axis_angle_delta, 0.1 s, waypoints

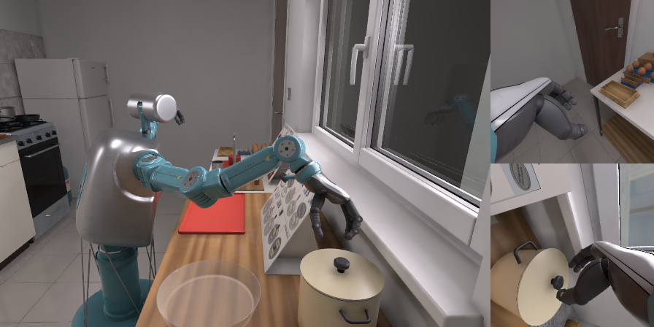R 438 -834 220, -28 -46 -84, 90 -44 -5, 50, tips 15 14 124, 21 79 125, 4 79 125. L 509 718 251, 36 -22 -90, -60 -80 -4, 45, tips 15 -17 124, 21 -77 125, 4 -77 126. Base. Camera -29 -1293 573, 44 85 -29, 89 -45 1

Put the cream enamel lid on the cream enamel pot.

right position: -0.8 5.0 3.9; rotation: 0.99 -0.11 0.02 0.2; gripper: 5.1; thumb: 0.0 -0.1 0.0; index: 0.0 0.1 0.0; middle: 0.0 0.0 0.0
left position: 0.0 0.0 0.0; rotation: 0.46 0.49 0.74 0.3; gripper: 4.5; thumb: 0.0 0.0 0.0
base: 0.0 0.0 0.0
